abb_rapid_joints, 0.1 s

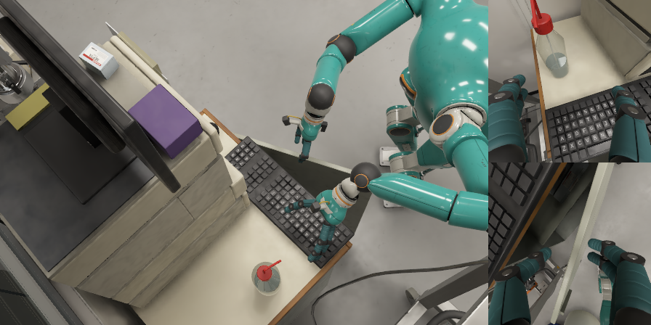R joints 98 -3 -34 79 39 -107 166, 487 210 903, 24 27 -93, -1 -96 -28, 55, tips 0 -37 145, 12 36 146, -12 36 146. L joints 68 131 -38 126 -108 59 -22, 490 499 1048, 64 41 -65, 44 -89 -13, 126, tips 0 75 145, 12 -74 147, -12 -74 147. Torso joints 378. Camera 499 804 2378, 10 -35 -93, -99 -2 -10
T_ROB_R: MoveAbsJ [98.0,-2.6,-34.5,78.8,39.4,-106.6,166.2], vmax, fine, tool0;
T_ROB_R: g_MoveTo 55.1;
T_ROB_R: Set_thumb [0.0,-36.7,145.2];
T_ROB_R: Set_index [11.5,35.5,146.3];
T_ROB_R: Set_middle [-11.5,35.5,146.3];
T_ROB_L: MoveAbsJ [68.5,131.0,-37.8,126.3,-107.6,58.6,-22.1], vmax, fine, tool0;
T_ROB_L: g_MoveTo 126.1;
T_ROB_L: Set_thumb [0.0,75.1,145.4];
T_ROB_L: Set_index [11.5,-74.1,146.5];
T_ROB_L: Set_middle [-11.5,-74.1,146.5];
Set_torso [378.1];

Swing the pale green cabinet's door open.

T_ROB_R: MoveAbsJ [96.7,-2.5,-34.9,79.0,38.7,-105.6,166.4], vmax, fine, tool0;
T_ROB_R: g_MoveTo 55.4;
T_ROB_R: Set_thumb [0.0,-36.7,145.1];
T_ROB_R: Set_index [11.5,35.8,146.1];
T_ROB_R: Set_middle [-11.5,35.8,146.1];
T_ROB_L: MoveAbsJ [67.5,129.5,-37.2,126.3,-110.4,59.7,-19.4], vmax, fine, tool0;
T_ROB_L: Set_thumb [0.0,73.1,146.4];
T_ROB_L: Set_index [11.5,-73.1,146.5];
T_ROB_L: Set_middle [-11.5,-73.1,146.5];
